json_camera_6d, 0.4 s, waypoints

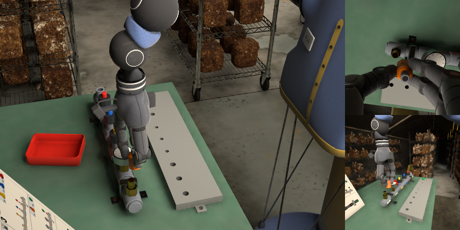R -84 88 1139, 0 81 58, -38 -54 75, 15, tips 0 -19 175, 15 18 178, -15 19 177. Camera 862, 1 -82 -58
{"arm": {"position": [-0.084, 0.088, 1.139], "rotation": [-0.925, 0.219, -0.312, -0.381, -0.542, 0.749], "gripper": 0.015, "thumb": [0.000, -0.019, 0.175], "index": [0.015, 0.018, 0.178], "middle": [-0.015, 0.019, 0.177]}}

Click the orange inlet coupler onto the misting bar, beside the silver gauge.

{"arm": {"position": [-0.086, 0.095, 1.136], "rotation": [-0.930, 0.205, -0.304, -0.367, -0.537, 0.760], "gripper": 0.000, "thumb": [0.000, 0.013, 0.158], "index": [0.015, -0.011, 0.164], "middle": [-0.015, -0.007, 0.165]}}
